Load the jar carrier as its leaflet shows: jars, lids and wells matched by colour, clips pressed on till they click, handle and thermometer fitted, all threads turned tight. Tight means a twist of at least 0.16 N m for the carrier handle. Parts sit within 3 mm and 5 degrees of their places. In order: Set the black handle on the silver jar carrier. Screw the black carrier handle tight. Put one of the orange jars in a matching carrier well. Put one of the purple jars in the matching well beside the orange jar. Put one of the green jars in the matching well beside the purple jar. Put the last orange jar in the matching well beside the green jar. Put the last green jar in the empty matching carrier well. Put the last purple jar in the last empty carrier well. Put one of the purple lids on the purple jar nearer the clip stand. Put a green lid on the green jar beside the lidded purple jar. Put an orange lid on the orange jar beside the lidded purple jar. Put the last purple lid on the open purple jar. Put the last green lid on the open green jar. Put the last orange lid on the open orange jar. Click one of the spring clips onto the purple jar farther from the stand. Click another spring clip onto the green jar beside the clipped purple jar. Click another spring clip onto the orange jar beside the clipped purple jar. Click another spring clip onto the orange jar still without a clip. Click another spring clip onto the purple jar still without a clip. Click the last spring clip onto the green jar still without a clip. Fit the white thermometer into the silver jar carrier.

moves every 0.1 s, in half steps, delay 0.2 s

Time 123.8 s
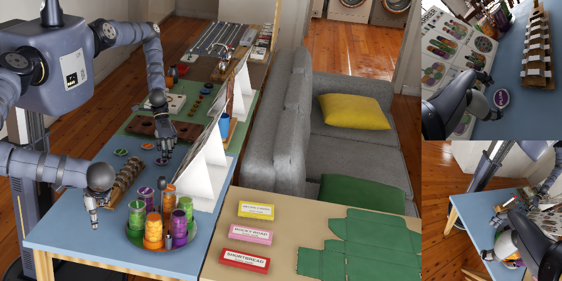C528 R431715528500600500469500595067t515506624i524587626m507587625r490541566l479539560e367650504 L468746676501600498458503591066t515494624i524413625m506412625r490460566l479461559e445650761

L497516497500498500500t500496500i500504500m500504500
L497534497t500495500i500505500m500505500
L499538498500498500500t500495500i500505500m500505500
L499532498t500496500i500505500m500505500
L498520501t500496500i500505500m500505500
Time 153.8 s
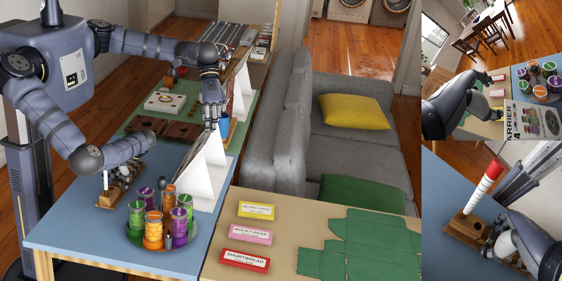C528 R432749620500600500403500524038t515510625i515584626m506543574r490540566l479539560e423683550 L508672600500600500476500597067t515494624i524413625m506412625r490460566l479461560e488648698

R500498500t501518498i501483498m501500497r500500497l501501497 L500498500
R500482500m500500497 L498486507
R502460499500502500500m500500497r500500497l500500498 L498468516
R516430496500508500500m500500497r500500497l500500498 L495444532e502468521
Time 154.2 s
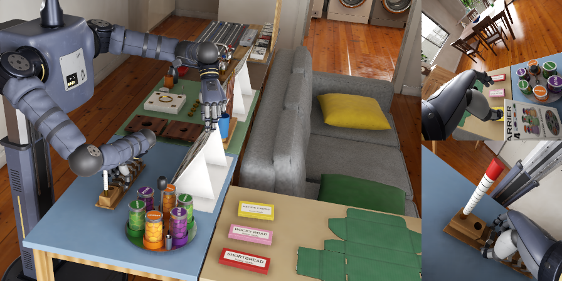C528 R432748620500600500403500524036t515511624i515581625m507543570r490540562l479540556e423682550 L508672600500600500476500597067t515494624i524413625m506412625r490460566l479461560e488648698

R535406491500516500500 L493424543e501458525
R566406483500530500500m500500497r500501497l500501498 L496432540e500466522
R593420474501544502500 L498454527e500478511
R613438464501554502500 L500478511e499488509
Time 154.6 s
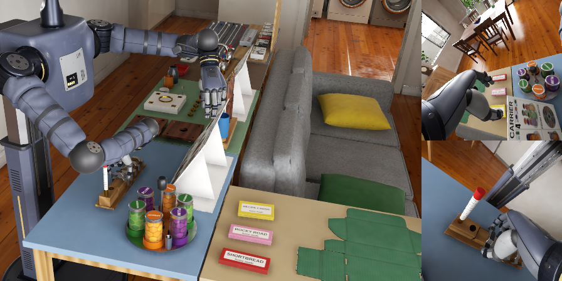C528 R436734619501600500405501530036t515511624i515581625m507543567r491540559l479540553e425677546 L507661606500600500476500597067t515494624i524413625m506412625r490460566l479461560e488642702

R621452459500558500500m500501498r499501499l500501499 L501494502e501494497
R617460448500560500500
R608458436499564498500e496468474
R593458420499566498500m500501499r500501499e487466462
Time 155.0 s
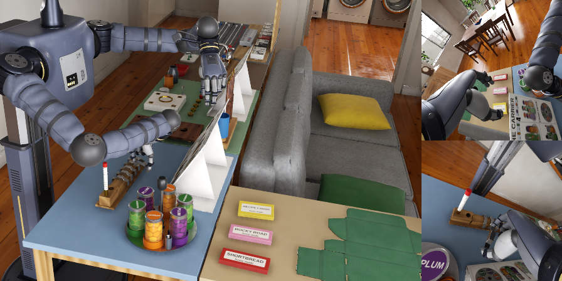C528 R462719610499600500427500568036t515511624i515581625m506544564r490542557l478541552e427668541 L507655610500600500476500597067t515494624i524413625m506412625r490460566l479461560e488640704

R578458403499564498500
R561460388499562498500
R545464379499562498500
R535480377499560498500
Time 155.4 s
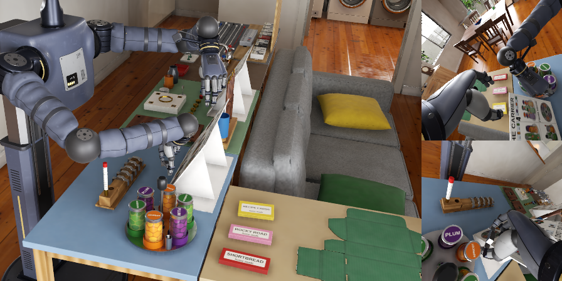C528 R479710595500600500462500592037t515511624i515581625m506545563r490542556l478541551e425662535 L507655610500600500476500597067t515494624i524413625m506412625r490460566l479461560e488639704

R530502381500556500500e452488454
R522540403500544500500
R516572431499532498500
R509576462499518498500
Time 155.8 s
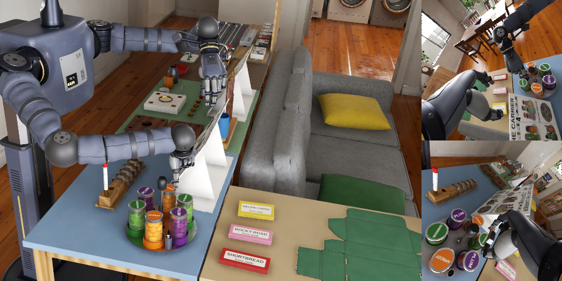C528 R488706568500600500506500600037t515511624i515581625m506545563r490542556l478541551e415659524 L507655610500600500476500597067t515494624i524413625m506412625r490460566l479461560e488639704

R503556486
R500530500
R499510503498500501500
hold
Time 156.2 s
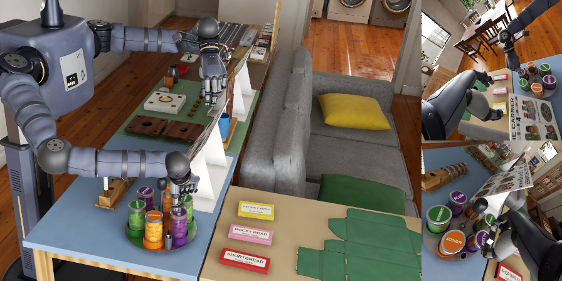C528 R490720558500600501522499598037t515511624i515581625m506545563r490542556l478541551e411664523 L507655610500600500476500597067t515494624i524413625m506412625r490460566l479461560e488639704

hold
R501512502500498500500
R501526502t502527495i503474495m500500501
R501532502t503536492i504465491
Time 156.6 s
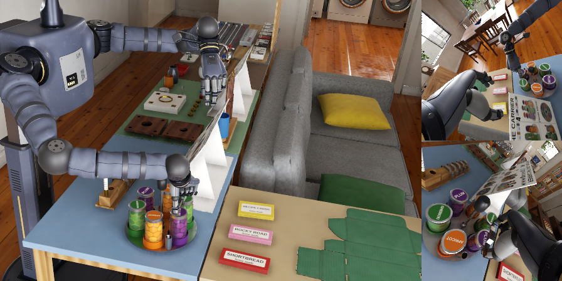C528 R490722558500600500522500598037t515511624i515581625m506545563r490542556l478541551e412665524 L507655610500600500476500597067t515494624i524413625m506412625r490460566l479461560e488639704

R501532502t503537491i504464490
R500530500t503538491i504463490
R500526500m500500499r500501500
R498526501
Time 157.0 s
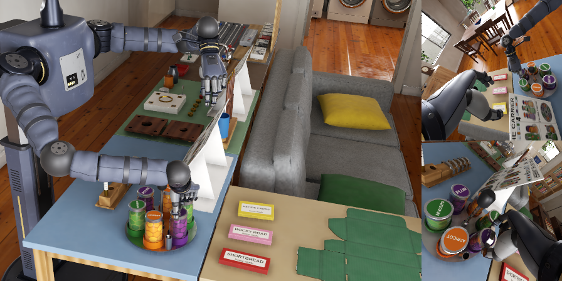C528 R491728559500600500521500598036t515512624i515580625m506545563r490542556l478541551e412668526 L507655610500600500476500597067t515494624i524413625m506412625r490460566l479461560e488639704

R497528499
R499530498 L506502498
R497526499
R497516499
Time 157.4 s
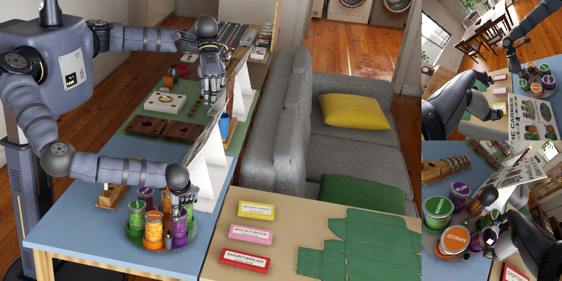C528 R491729559501600500522500598036t515512624i516580625m506545563r490543556l478541551e413669526 L506654610500600500476500597067t515494624i524413625m506412625r490460566l479461560e488639704

R497504499
R497496499
R498490501e500488494
R498490501
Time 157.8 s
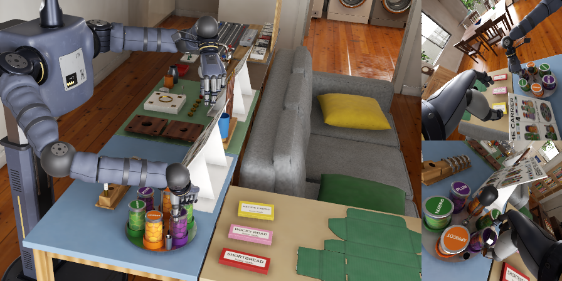C528 R491729559500600500521500598036t516512624i516580625m506545563r490543556l478541551e412669526 L507655610500600500476500597067t515494624i524413625m506412625r490460566l479461560e488639704

hold
hold
hold
hold
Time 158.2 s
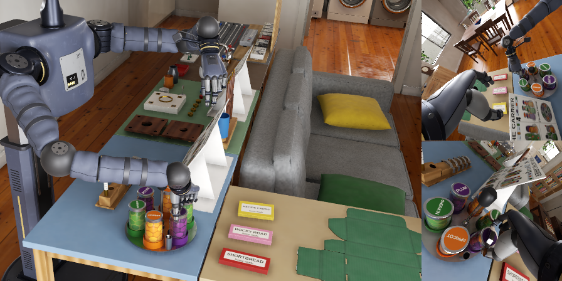C528 R491728559500600500521500598036t515512625i517580626m506545563r490543556l478541551e412667525 L507655610500600500476500597067t515494624i524413625m506412625r490460566l479461560e488639704

R500500500500502500500
R500502500500504500500
R498502501500504500500
hold
